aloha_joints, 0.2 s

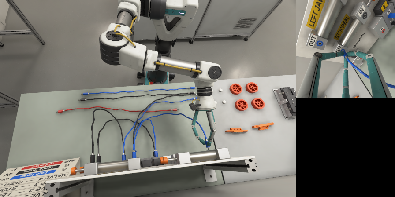R joints 111 10 -95 96 -137 74 86, 700 161 222, 87 17 -47, -46 -9 -88, 8, tips 0 -12 197, 8 6 198, -8 6 198. Torso joints 293. Base. Camera 797 -125 904, -38 3 -93, -6 100 6
[1.936, 0.175, -1.663, 1.684, -2.385, 1.291, 1.497, 0.05, 0.000, -0.012, 0.197, 0.008, 0.006, 0.198, -0.008, 0.006, 0.198, 0.293, 0.000, 0.000, 0.000]

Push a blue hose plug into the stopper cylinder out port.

[1.931, 0.171, -1.663, 1.656, -2.386, 1.274, 1.481, 0.32, 0.000, 0.011, 0.189, -0.042, -0.015, 0.165, 0.043, -0.016, 0.164, 0.293, 0.000, 0.000, 0.000]
